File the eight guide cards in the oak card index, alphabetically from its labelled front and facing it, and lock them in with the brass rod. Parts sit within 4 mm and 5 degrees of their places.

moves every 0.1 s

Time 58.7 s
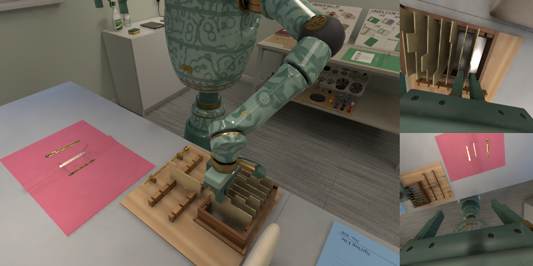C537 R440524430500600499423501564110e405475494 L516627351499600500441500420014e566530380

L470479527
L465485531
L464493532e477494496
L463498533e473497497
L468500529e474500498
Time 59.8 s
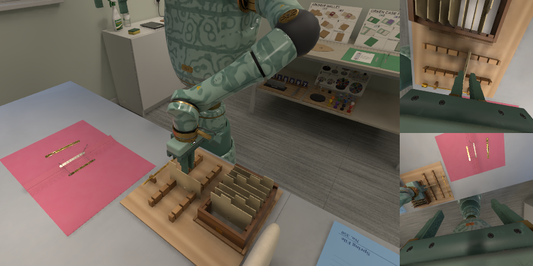C537 R440524430500600499423501564110e405475494 L493623372500600501441501420014e552526378

L500505500
L500511500
L500518501
L500521500
L500519500
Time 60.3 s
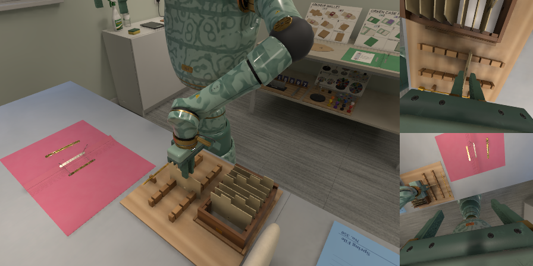C537 R439524430500600499423501564110e405475494 L492630372500600501441501420014e550531379

L500514500
L501507500
hold
hold
L500499500500500500486
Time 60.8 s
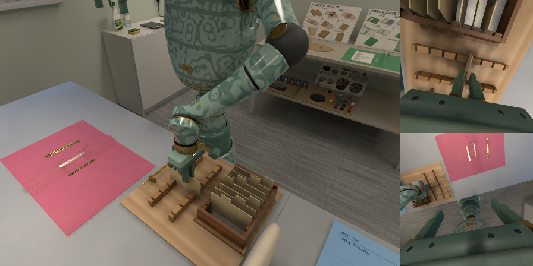C537 R440524430500600499423501564110e405475494 L493634372500600501441501420014e549533379

hold
hold
hold
L500498501
L500491501
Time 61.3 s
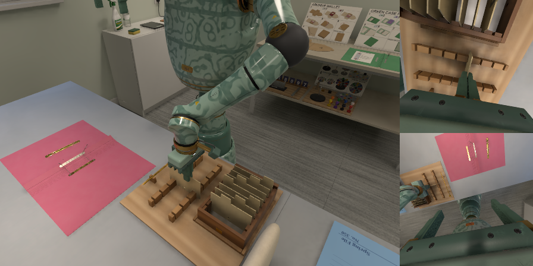C537 R439524430500600499423501564110e405475494 L493633372500600501441501420001e549533379

L500481500
L503467498
L506456494
L509451490e520471498
L513451486500500500500e523472500
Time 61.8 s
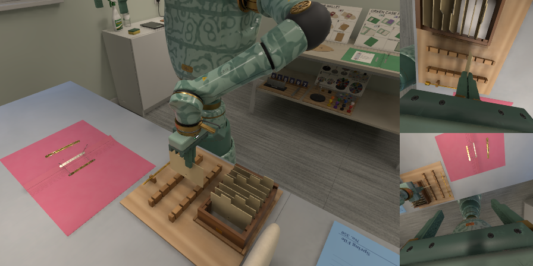C537 R440524430501600499423501564110e405475494 L495613369499600501440500420001e556523378

L518456481e526477502
L523462475e526483503
L529476469e525491504
L532491465e520498504
L533506464
